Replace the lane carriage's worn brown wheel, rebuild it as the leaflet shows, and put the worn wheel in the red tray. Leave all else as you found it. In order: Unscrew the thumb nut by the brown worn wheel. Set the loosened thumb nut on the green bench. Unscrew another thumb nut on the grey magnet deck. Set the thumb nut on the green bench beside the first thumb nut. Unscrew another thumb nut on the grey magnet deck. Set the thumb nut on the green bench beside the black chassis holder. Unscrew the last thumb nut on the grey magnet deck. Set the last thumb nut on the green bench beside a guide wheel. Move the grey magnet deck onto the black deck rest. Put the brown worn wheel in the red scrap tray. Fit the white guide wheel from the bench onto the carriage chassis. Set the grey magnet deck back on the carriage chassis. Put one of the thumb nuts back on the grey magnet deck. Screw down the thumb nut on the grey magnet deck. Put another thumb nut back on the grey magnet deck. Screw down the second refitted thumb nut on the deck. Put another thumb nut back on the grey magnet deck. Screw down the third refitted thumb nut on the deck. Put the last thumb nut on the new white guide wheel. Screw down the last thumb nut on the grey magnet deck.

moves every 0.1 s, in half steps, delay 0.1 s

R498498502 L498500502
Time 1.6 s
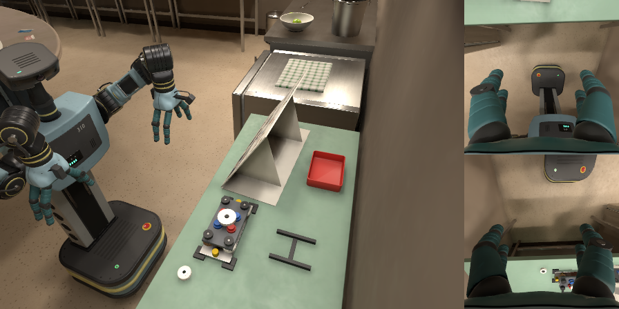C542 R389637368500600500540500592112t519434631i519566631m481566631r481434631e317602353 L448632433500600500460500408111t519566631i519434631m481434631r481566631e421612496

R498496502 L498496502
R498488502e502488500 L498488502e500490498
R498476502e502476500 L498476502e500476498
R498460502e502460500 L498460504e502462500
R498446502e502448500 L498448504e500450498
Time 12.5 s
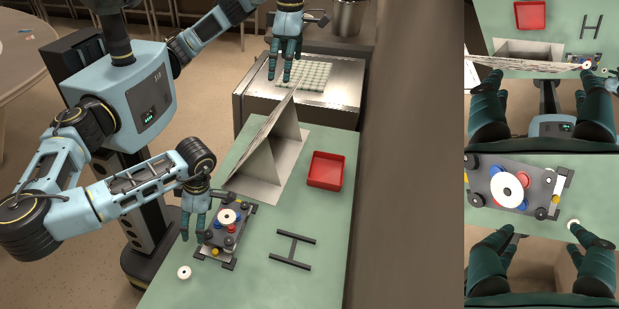C542 R471654360489599502486500401077t519454631i519547632m481548632r481452632e411598321 L530582426500600500463500407111t519566631i519434631m481434631r481566631e501561488

R500510504t500511500i500489500m500489500r500511500
R500510504t500511500i500489500m500489500r500511500
R500510502t500512500i500489500m500489500r500511500
R498510502t500511500i500489500m500489500r500511500
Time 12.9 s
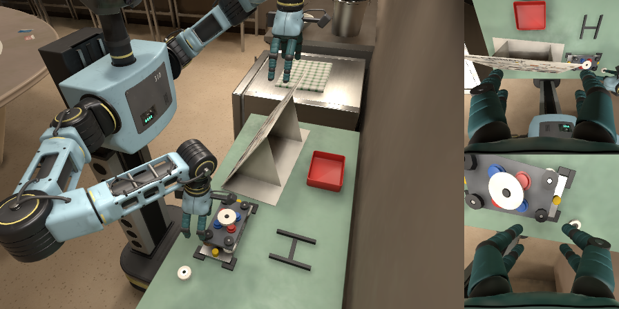C542 R471656361489599502486500401052t519468631i519535632m481535632r481465632e411599321 L530582426500600500463500407111t519566631i519434631m481434631r481566631e501561488

R498510502t500506500i500489500m500489500r500511500
R498510502t500504499i500494499m500494499r500506499
R500510502t500502499m500498499
R500510502t500506499i500493498m500493498r500507498
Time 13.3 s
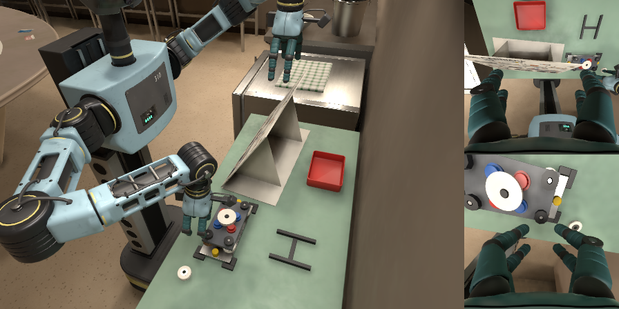C542 R471657361489599502486500401035t519475631i519526631m481527631r481474631e411599321 L530582426500600500463500407111t519566631i519434631m481434631r481566631e501561488

R500510502t500499500i500499500m500499500r500501500
R500510502t500504500i500493499m500492499r500507499
R500510502t500498501i500501501m500501501r500499501
R500510504
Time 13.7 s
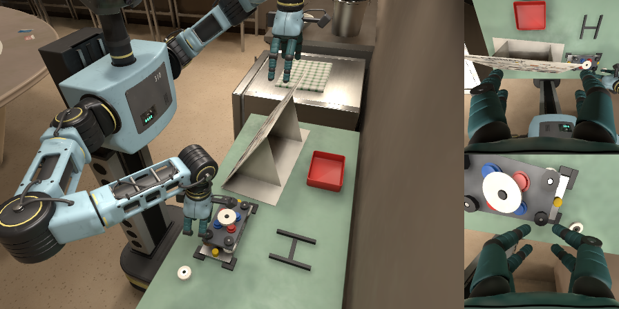C542 R472659360489599502486500401028t519478631i519522630m481522630r481478630e411600321 L530582426500600500463500407111t519566631i519434631m481434631r481566631e501561488

R500510504
R500510504t500499500
R500510502
R500510502
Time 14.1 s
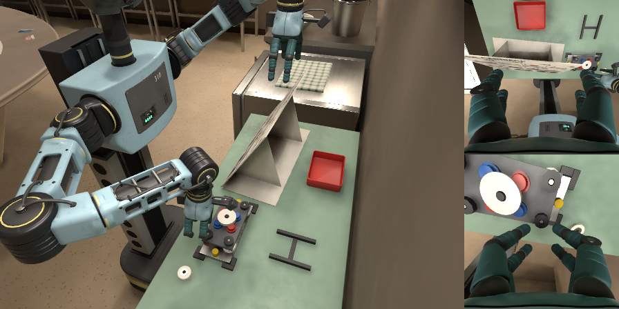C542 R472661361489599502486500401032t519476631i519524631m481524631r481476631e412600322 L530582426500600500463500407111t519566631i519434631m481434631r481566631e501561488

R500510502
R498512502
R498516502
R498522502
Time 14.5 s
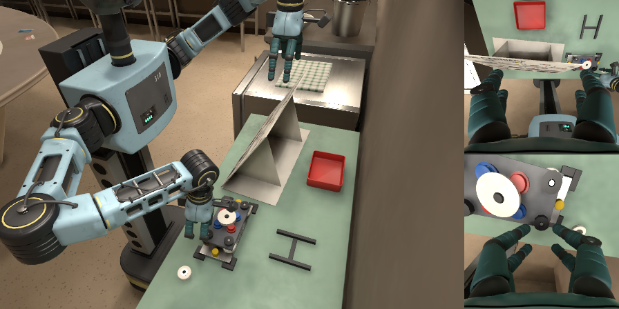C542 R472663361490599502486500401032t519476631i519524631m481524631r481476631e412601322 L530582426500600500463500407111t519566631i519434631m481434631r481566631e501561488

R498526502
R498520502
R500512502
hold
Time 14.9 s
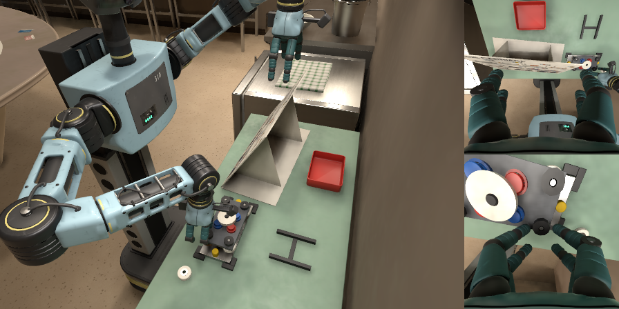C542 R472666361489599502486500401032t519476631i519524631m481524631r481476631e412602322 L531582426500600500463500407111t519566631i519434631m481434631r481566631e501561488

hold
hold
Rt500506500i500495500m500495500r500505500
R498500502
Rt500506500i500495500m500495500r500505500
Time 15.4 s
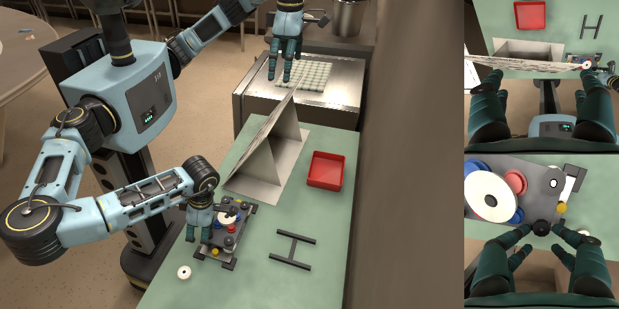C542 R472667361490599502486500401026t519479631i519521631m481522631r481479631e412602322 L530582426500600500463500407111t519566631i519434631m481434631r481566631e501561488

Rt500506500i500495500m500494500r500505500
R498500502498496500500t500501500i500497500m500495500r500505500
R498500500498490500500t500502499m500498499r500502499
R498500498498478500500t500514494i500479491m500482492r500518492
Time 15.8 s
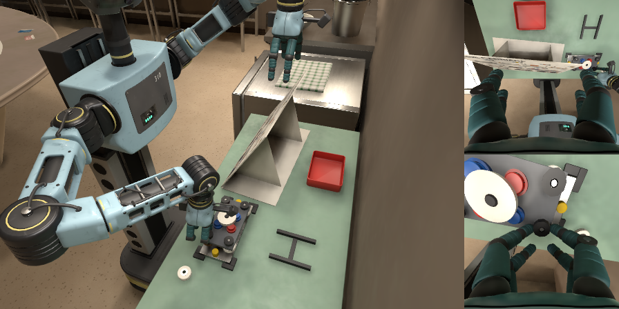C542 R472667361490599501487500401023t519481632i519520632m481516631r481484631e412602322 L530582426500600500463500407111t519566631i519434631m481434631r481566631e501561488

R498500496500464500500t500525488i500464480m500468481r500532481
R500498494500444500500t500529484i500459473m500464476r500536476
R500498490500424500500t500528485i500461475m500475482r500525482e504494498
R502498488500400500500t500527486m500476483r500524483e504492500
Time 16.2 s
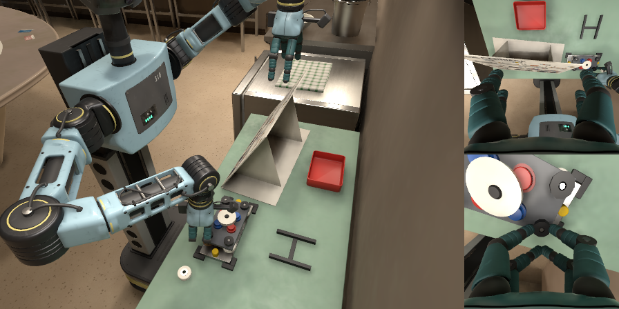C542 R472667360489599498512500401018t520483630i519517631m481505626r481495626e412602322 L530582426500600500463500407111t519566631i519434631m481434631r481566631e501561488

R507498484500380500500t499526487i500462476m500476484r500524484e504492500
R511498484500364500500e502494500
R514498487500358500500e502496500
R516498489500356500500e500496500
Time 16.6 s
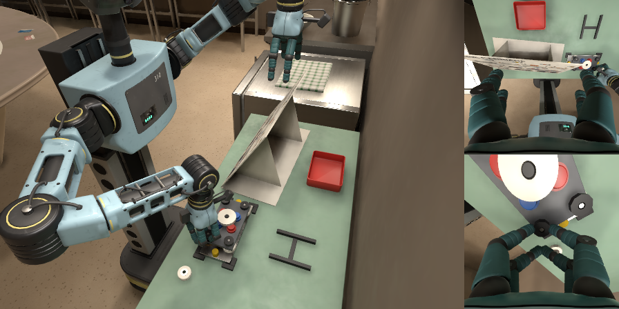C542 R473667357493599493570500429018t519483630i519517631m481505626r481495626e413601322 L530582426500600500463500407111t519566631i519434631m481434631r481566631e501561488

R518498493500354500500
R520496497500354500500t500526488i500462477m500477485r500523485
R520496499498362500500t500525488
R514498503498398500500i500463477
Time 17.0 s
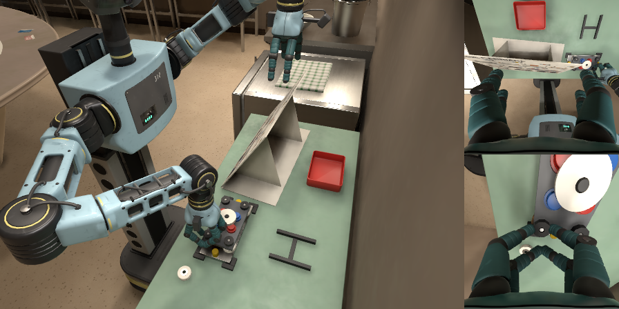C542 R476667356500599490600500497018t519483630i519517631m481505626r481495626e412601322 L530582426500600500463500407111t519566631i519434631m481434631r481566631e501561488

R508498502498440500500i500463478m500478485r500522485
hold
R500498502500490500500
R500498502i501464478m500479486r500521486
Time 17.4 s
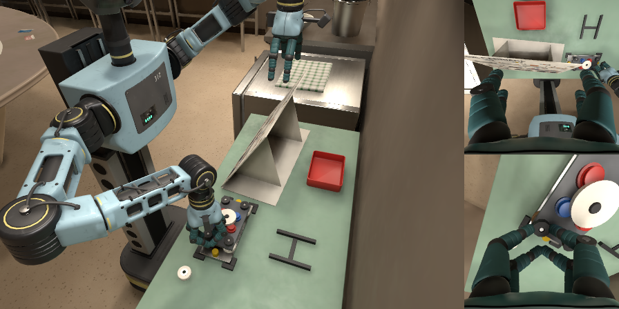C542 R477667356503599489597500524018t519483630i519517631m481505626r481495626e412601321 L530582426500600500463500407111t519566631i519434631m481434631r481566631e501561488

hold
hold
R500496502t499519492i501472485m500484490r500516490
Rt500507498i500490496m500494497r500506497
R500494502t500499500i500501500m500501500r500499500
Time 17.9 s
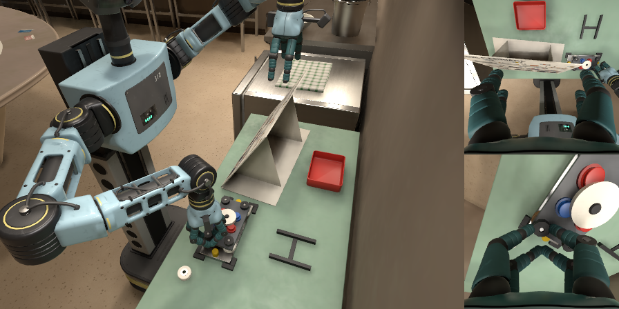C542 R477667356503599489597500524019t519483630i519518631m481505627r481495627e412601322 L530582426500600500463500407111t519566631i519434631m481434631r481566631e501561488

R498492502500506500500t500497500i500503500m500503500r500497500
R494482502504540500500t500495500i500505500m500505500r500495500
R488472502508570500500
R488474500508570500500i500502500e492490500
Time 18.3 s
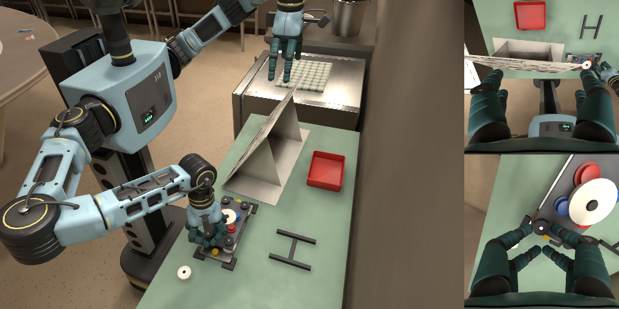C542 R477665356501600491600500510028t519478631i519522631m481510627r481490627e411601321 L531582426500600500463500407111t519566631i519434631m481434631r481566631e501561488

Rt499500500m500508503r500492503
Rm500510503r500490503
Rm500510503r500490503
Rm500507502r500493502
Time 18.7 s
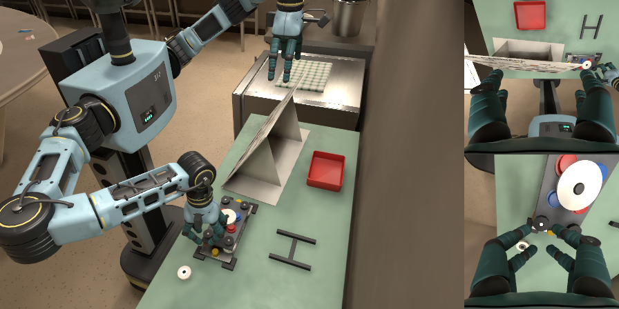C542 R476663355500600493599500489029t518478631i519523631m481518629r481482629e410600321 L530582426500600500463500407111t519566631i519434631m481434631r481566631e501561488

R498498504t500499500
Rm500503501r500497501
R498498504500508500500t501505500i500494500m500496501r500504501
R500500512504542498500t501503499i500495498m500496499r500504499
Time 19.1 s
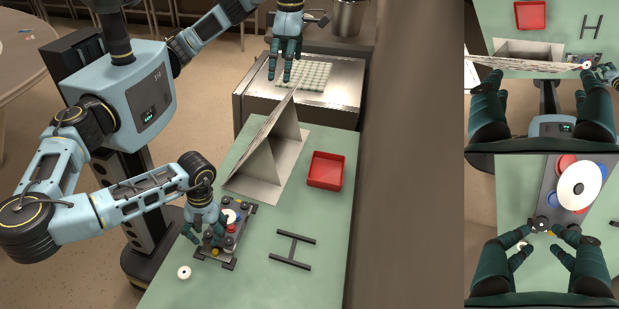C542 R476663356499600493599500489028t518478631i519522631m481522631r481478631e410600321 L530582426500600500463500407111t519566631i519434631m481434631r481566631e501561488

R501500522508584496500t500514495i500478492m500479492r500521492
R501502528510614494500t500504500i500495500m500495500r500505500
R501500526510628494500
R501500520506628494500t500499503i500503504m500503504r500497504e502500500 Le498502498
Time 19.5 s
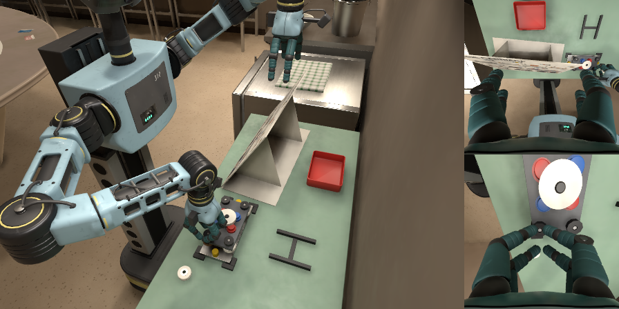C542 R476663359499600498582499443010t519485630i519511629m481512629r481489629e411601321 L531582426500600500463500407111t519566631i519434631m481434631r481566631e501561488

R500500512504626496500t500502501i500501502e500500500
R500500506502624498500t500504499i500494498m500494498r500506498e500496500
R498502504502622498500t500516492i500475487m500475487r500524487
R500504502500622500500t500505498i500492497m500491497r500509497
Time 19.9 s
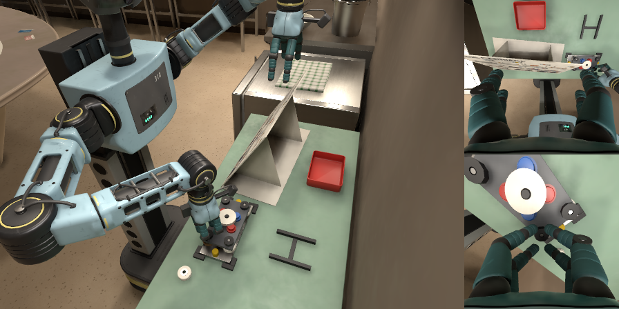C542 R476663360500600500530500404000t519490629i519506629m481507629r481493629e411600321 L530582426500600500463500407111t519566631i519434631m481434631r481566631e501561488

R498510502500622500500t500509496i500486493m500485493r500515493
R498516502500622500500t500496503i500509504m500507503r500494503
R498520502500616500500
R498516502500586500500i500508503
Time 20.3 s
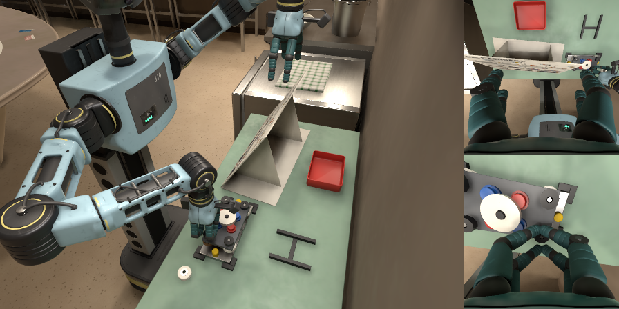C542 R476666360500600500467500406002t519490630i519508630m481509630r481492630e411602321 L530582426500600500463500407111t519566631i519434631m481434631r481566631e501561488

R498510502500552500500t500498501
hold
R500500502
Rr500499500
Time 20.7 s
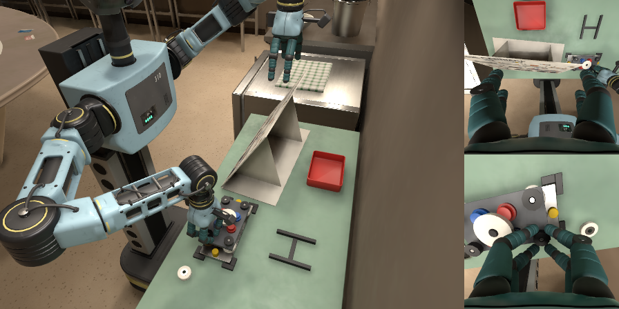C542 R476667360500600500446500416008t519488631i519512631m481512631r481489631e411602321 L530582426500600500463500407111t519566631i519434631m481434631r481566631e501561488

hold
R498498502498498500500t500505500i500496500m500495500r500505500
R498498502498488500500r500505500
R498498502500470500500t500505500i500495500m500495500e502494498
R498498502500432500500t500505500i500495500m500499500
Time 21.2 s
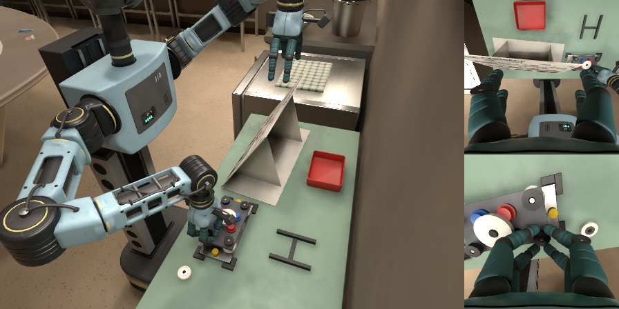C542 R476667360500600499448500414002t519491631i519509631m481509631r481491631e411602321 L530582426500600500463500407111t519566631i519434631m481434631r481566631e501561488

R498500502500394500500t500501499i500499499m500498499
R498500502500366500500t500505497i500492496m500492496r500509496
R498500502500350500500t500508495i500486492m500485492r500515492e502498498
R500498502500344500500t500513494i500481490m500481490r500520490
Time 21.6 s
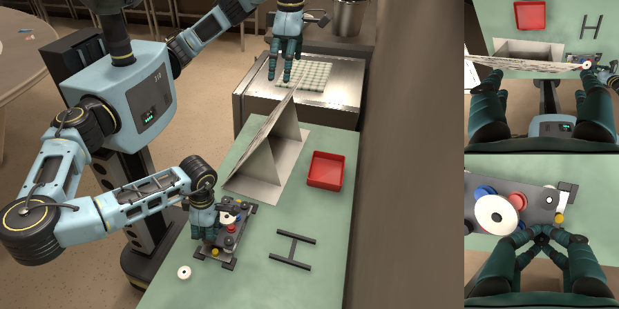C542 R476667360500600500499500400000t519494630i519507630m481506630r481493631e411602321 L531582426500600500463500407111t519566631i519434631m481434631r481566631e501561488

R500498502500342500500
R500498502500342500500t500511495e504496498
R500498502500342500500
R500498502500340500500r500518490
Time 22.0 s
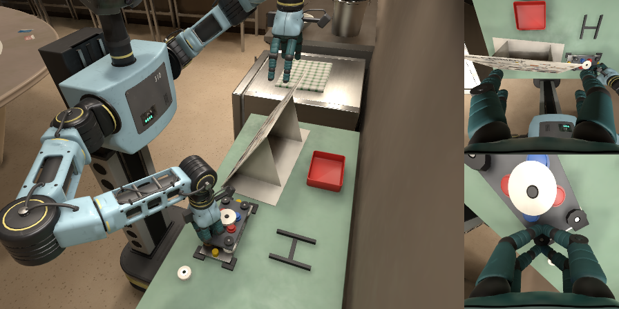C542 R476667360500600500573500432000t519496630i519507630m481505630r481494631e411601321 L530582426500600500463500407111t519566631i519434631m481434631r481566631e501561488

R500498502500340500500
R498498502498340500500e504496500
R498498502498342500500 Le502506494
R500498502498342500500
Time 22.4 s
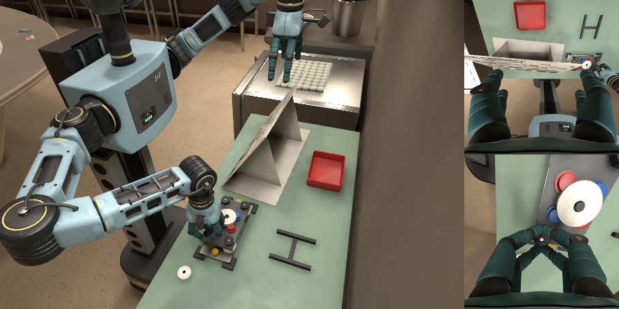C542 R476667360500600500600500510000t519496630i519507630m481505630r481494631e411601321 L530582426500600500463500407111t519566631i519434631m481434631r481566631e501561488

R500498502500342502500e504498498
R500498502500340502500
R498498502500340502500
R498498502498340500500e504494500 Le498500498
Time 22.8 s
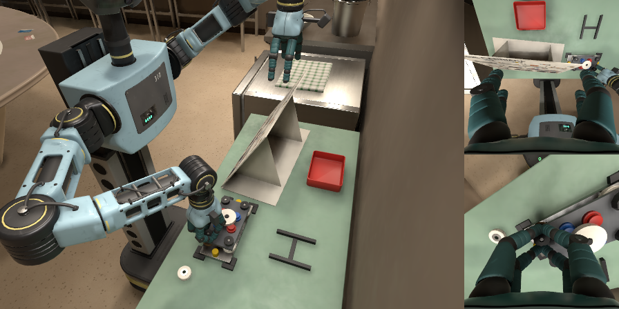C542 R476667360500600500559500580000t519496630i519507630m481505630r481494631e411601321 L530582426500600500463500407111t519566631i519434631m481434631r481566631e501561488

R498498502498342500500
R498498502498342500500
R498498502500342500500
R498498502500340500500
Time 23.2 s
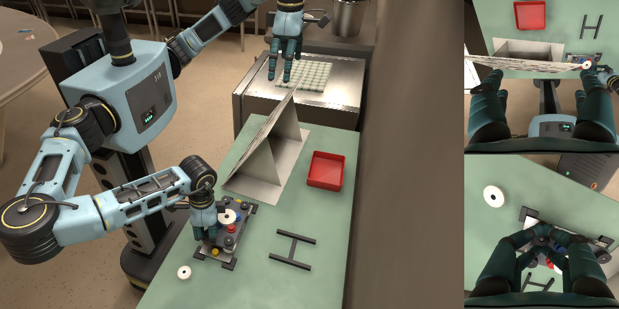C542 R476667360500600500480501598000t519496630i519507630m481505630r481494631e411601321 L530582426500600500463500407111t519566631i519434631m481434631r481566631e501561488

R498498502500340500500e504496500 Le500504498
R498498502498340500500
R498498502498348500500
R498498502498388500500
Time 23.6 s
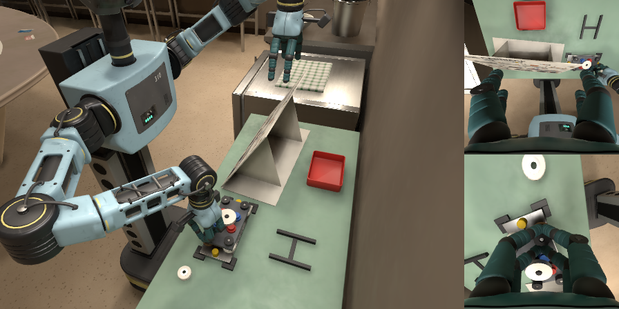C542 R476667360500600500413500550000t519496630i519507630m481505630r481494631e411600321 L531582426500600500463500407111t519566631i519434631m481434631r481566631e501562488

R498500502500434500500
hold
R500500502500490500500t499508496i500485493m500486493r500515492
Rt499507497i500487495m500488495r500513494
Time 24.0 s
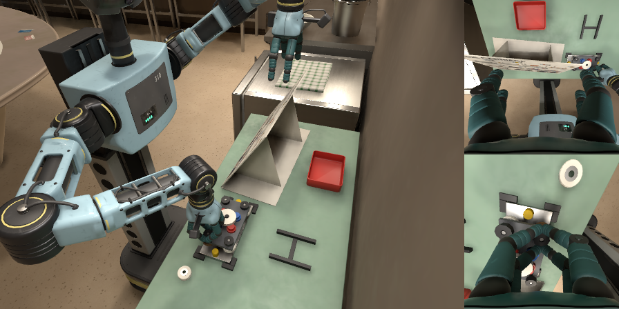C542 R476667360500600500401500514000t519496630i519507630m481505630r481494631e411600321 L531582426500600500463500407111t519566631i519434631m481434631r481566631e501562488

hold
R498498502500502500500t500506497i500487494m500488495r500512494
R498498502500516500500t500503498i500492496m500493496r500508496
R498500502500536500500t500497500i500499499m500501499r500500499
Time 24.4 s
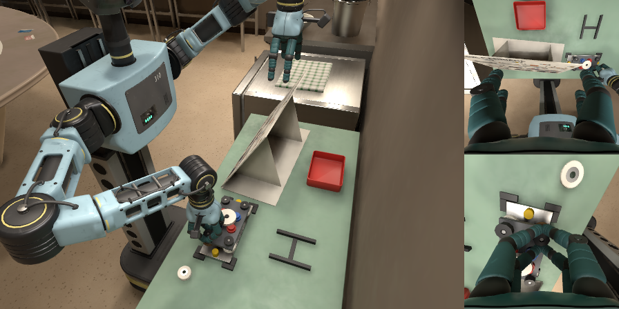C542 R476667360500600500401500515000t519495630i519507631m481505630r481494631e411600321 L530582426500600500463500407111t519566631i519434631m481434631r481566631e501562488

R498500502500576500500t500493501i500505500m500506501r500495500
R500500502500616500500m500506501r500494501e504496502
R500498502500646500500i500505501
R500498502500660500500r500497500
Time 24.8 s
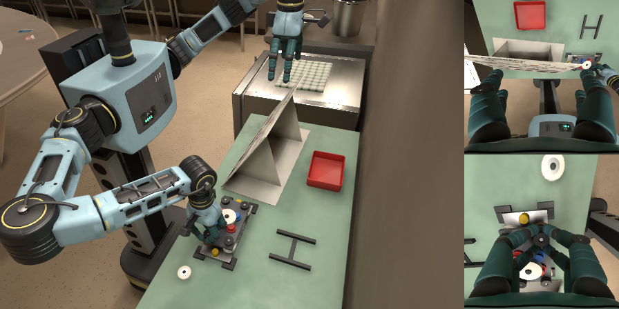C542 R476667360500600500420500560006t519489631i519511631m481511631r481489631e411600321 L530582426500600500463500407111t519566631i519434631m481434631r481566631e501562488

R498498502500664500500
R498498502500666500500
R498498502500668500500e500498502
R500498502500668500500
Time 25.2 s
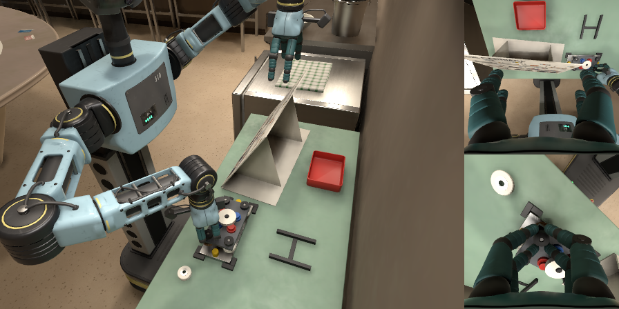C542 R476667360500600500495500600008t519488631i519512631m481512631r481488631e411601321 L530582426500600500463500407111t519566631i519434631m481434631r481566631e501562488

R500500502500668500500
R500500502500668500500
R498500502500668498500
R498498502500668498500e502500500
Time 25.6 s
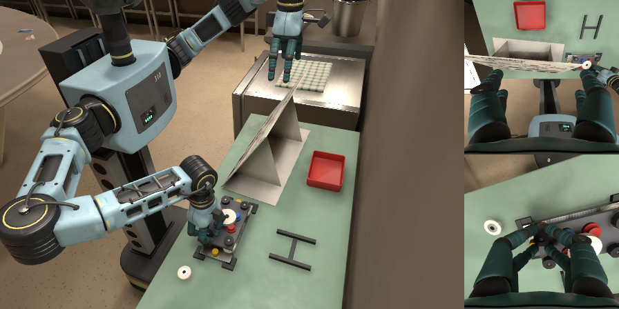C542 R476667360500600500575500567008t519488631i519512631m481512631r481488631e411601321 L531582426500600500463500407111t519566631i519434631m481434631r481566631e501561488

R498498502500668498500
R498498502500668498500
R498498502500668500500
R498498502500668500500e502498500 Le498502498
